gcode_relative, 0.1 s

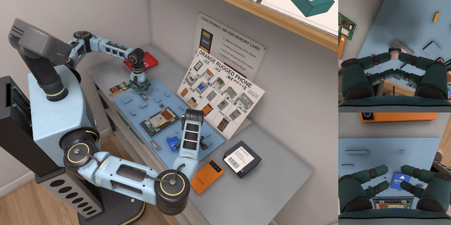R 464 -215 73, 0 0 -100, -98 -20 0, 21, tips 19 -19 109, 19 19 109, -19 19 109, -19 -19 109. L 398 240 60, -6 -8 -100, 75 -66 0, 11, tips 19 14 109, 19 -14 109, -19 -6 108, -19 6 108. Base. Camera 175 -588 900, 28 56 -78, 90 -44 1

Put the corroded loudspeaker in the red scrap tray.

T1 G91 G1 X0.0 Y0.0 Z0.0 A0.0 B0.0 C0.0 S21.9
T2 G91 G1 X6.3 Y22.1 Z0.2 A0.1 B-0.1 C3.8 S0.0
